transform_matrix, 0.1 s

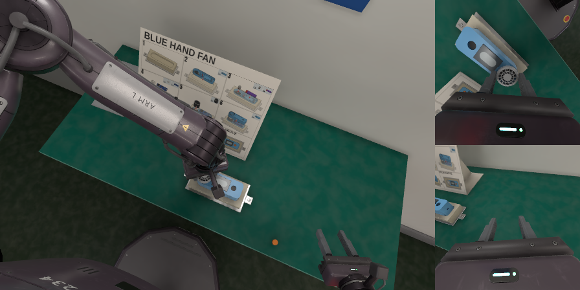R 375 -397 118, 77 28 -57, 34 -94 0, 49. L 406 -21 86, 0 0 -100, -60 80 0, 48. Base. Camera 227 -87 776, 38 9 -92, 38 -92 6
right matrix: 0.541 0.338 0.770 0.375 0.190 -0.941 0.280 -0.397 0.820 -0.005 -0.573 0.118; gripper: 0.049
left matrix: -0.796 -0.605 -0.004 0.406 -0.605 0.796 -0.002 -0.021 0.004 0.000 -1.000 0.086; gripper: 0.048
base: 0.000 0.000 0.000

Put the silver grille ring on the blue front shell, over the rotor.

right matrix: 0.541 0.338 0.770 0.376 0.191 -0.941 0.280 -0.397 0.819 -0.004 -0.573 0.118
left matrix: -0.893 -0.450 0.003 0.406 -0.450 0.893 -0.005 -0.021 0.000 -0.005 -1.000 0.085; gripper: 0.063
